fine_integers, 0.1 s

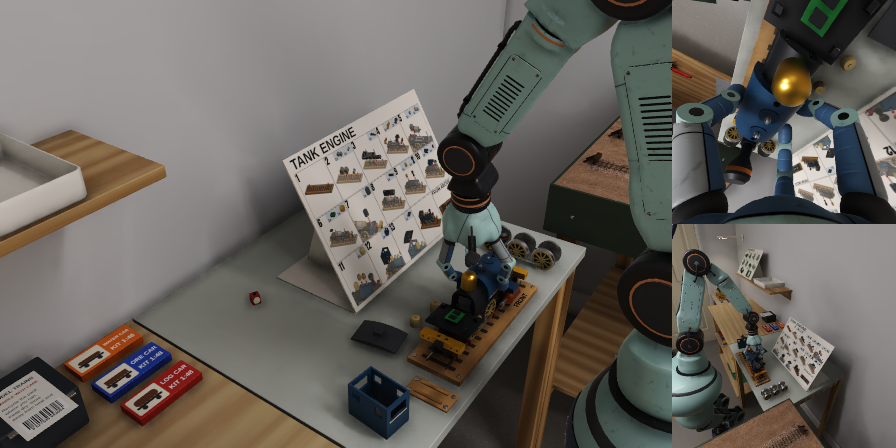R 225 -203 102, -7 -18 -98, 92 -39 1, 51, tips 0 -55 149, 18 13 146, -19 13 146. Base. Camera 191 708 744, 24 -82 -52, -96 -26 -3
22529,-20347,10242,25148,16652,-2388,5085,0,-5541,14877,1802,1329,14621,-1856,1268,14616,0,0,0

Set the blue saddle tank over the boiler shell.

22489,-20256,10042,25149,16652,-2391,3624,0,-4116,14814,1633,498,14408,-1901,643,14500,8,-4,0
